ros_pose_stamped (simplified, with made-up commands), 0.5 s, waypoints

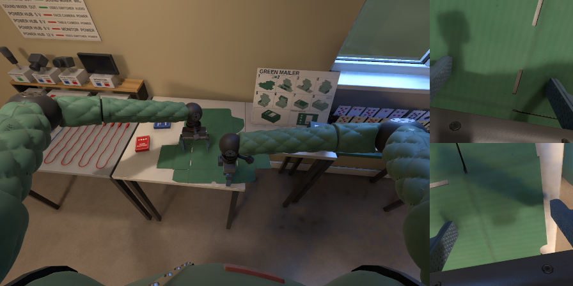R 571 -60 21, 3 0 -100, -100 0 -3, 109. L 712 96 16, -20 0 -98, -1 100 0, 110. Base. Head 0 50. Camera 140 -1 753, 64 0 -77, 0 -100 0
right_pose: {position: {x: 0.5706, y: -0.0596, z: 0.0207}, orientation: {x: -0.707, y: 0.707, z: -0.009, w: 0.009}}
right_gripper: {position: 0.1086}
left_pose: {position: {x: 0.7119, y: 0.0962, z: 0.0165}, orientation: {x: 0.003, y: -0.995, z: 0.001, w: 0.099}}
left_gripper: {position: 0.1098}
base: {forward: 0.0000, left: 0.0000, turn_left: 0.000}
head: {pan: -0.002, tilt: 0.872}

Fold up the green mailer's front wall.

right_pose: {position: {x: 0.5713, y: -0.0598, z: 0.0095}, orientation: {x: -0.707, y: 0.707, z: -0.009, w: 0.009}}
right_gripper: {position: 0.1045}
left_pose: {position: {x: 0.7102, y: 0.0965, z: 0.0115}, orientation: {x: 0.000, y: -0.995, z: 0.000, w: 0.101}}
left_gripper: {position: 0.1100}
